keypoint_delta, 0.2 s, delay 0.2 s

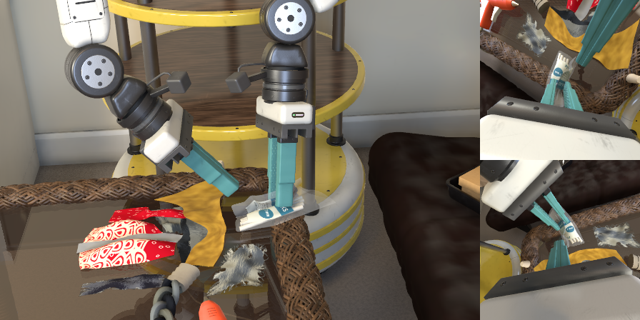R -44 630 1010, 67 74 1, 1 0 -100, 0. L 33 647 1001, -6 94 -33, -32 29 90, 20. Camera 681, -2 50 86, 100 4 0

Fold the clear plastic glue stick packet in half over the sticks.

R476495485500501500500501500 L500503501498502503501499495
